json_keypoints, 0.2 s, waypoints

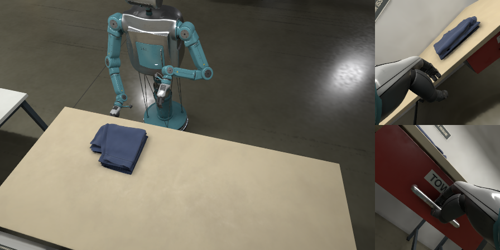R 512 -210 691, 71 0 -70, 70 0 71, 0, tips 14 37 122, 20 48 123, 5 48 122. L 409 154 902, 21 0 -98, -98 0 -21, 40, tips 15 -20 124, 21 -74 125, 4 -74 125. Base. Camera 1312 553 1951, -59 -14 -80, -24 97 1
{"right": {"points": [426.7, -209.6, 775.2, 504.8, -210.2, 683.6, 518.9, -210.2, 697.8], "thumb": [14.5, 37.3, 122.3], "index": [20.2, 47.9, 123.0], "middle": [5.1, 48.0, 121.8]}, "left": {"points": [383.7, 153.9, 1019.3, 379.2, 153.9, 895.6, 437.8, 154.1, 908.1], "thumb": [15.2, -19.5, 124.1], "index": [21.2, -74.4, 125.4], "middle": [4.4, -74.5, 125.4]}, "base": [0.0, 0.0, 0.000]}

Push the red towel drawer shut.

{"right": {"points": [433.9, -209.1, 778.2, 513.2, -210.2, 687.5, 527.1, -210.3, 701.9], "thumb": [18.4, 62.8, 111.1], "index": [19.2, 34.8, 115.9], "middle": [5.1, 45.4, 119.8]}, "left": {"points": [382.7, 153.5, 1019.4, 378.1, 153.2, 895.8, 436.8, 153.4, 908.1], "thumb": [15.3, -19.2, 124.1], "index": [21.1, -74.5, 125.3], "middle": [4.4, -74.8, 125.4]}, "base": [0.0, 0.1, 0.000]}
